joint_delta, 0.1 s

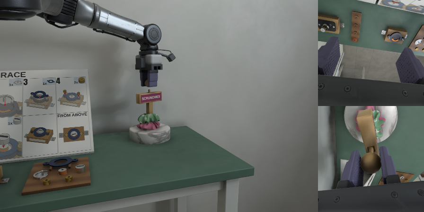R joints 98 3 106 71 77 77 -6, 541 -575 211, 0 0 -100, -91 -42 0, 29. L joints 95 31 -79 113 99 -100 83, 446 87 332, 0 0 -100, 0 -100 0, 94. Torso joints 389. Camera -355 -331 298, 94 -30 -18, -30 -95 -1

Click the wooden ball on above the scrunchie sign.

R495501503500503496499471
